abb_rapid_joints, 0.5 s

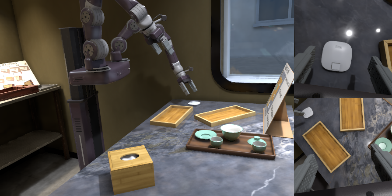R joints 17 1 4 128 53 39 81, 418 -179 416, 43 39 -81, 67 -74 -1, 94. L joints 23 44 48 69 98 27 34, 528 273 94, 49 -29 -82, -50 -87 1, 94. Torso joints 776. Base. Camera 579 -1354 503, -21 94 -26, 98 20 -8
T_ROB_R: MoveAbsJ [16.6,1.4,4.3,128.5,53.1,38.8,80.5], vmax, fine, tool0;
T_ROB_R: g_MoveTo 94.0;
T_ROB_L: MoveAbsJ [22.5,43.7,48.3,69.3,97.9,27.4,34.4], vmax, fine, tool0;
T_ROB_L: g_MoveTo 94.0;
Set_torso [776.1];
Set_base [0.0,0.0,0.0];

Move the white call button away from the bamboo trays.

T_ROB_R: MoveAbsJ [16.7,1.4,4.3,128.5,53.1,38.8,80.5], vmax, fine, tool0;
T_ROB_L: MoveAbsJ [21.8,54.8,47.1,59.6,100.2,26.9,33.2], vmax, fine, tool0;
Set_base [0.0,-0.1,0.0];
